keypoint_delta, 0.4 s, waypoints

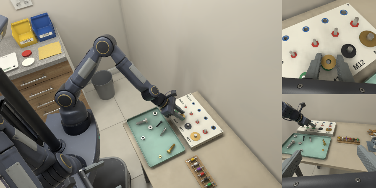R -199 760 293, 76 34 56, 61 -6 -79, 110. L 111 963 682, 70 70 -15, -20 0 -98, 29. Base. Camera 1023, -8 75 66, 99 11 0

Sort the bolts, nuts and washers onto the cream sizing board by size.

R500500500501500500501500500 L499509500507500528495500473 B500500500
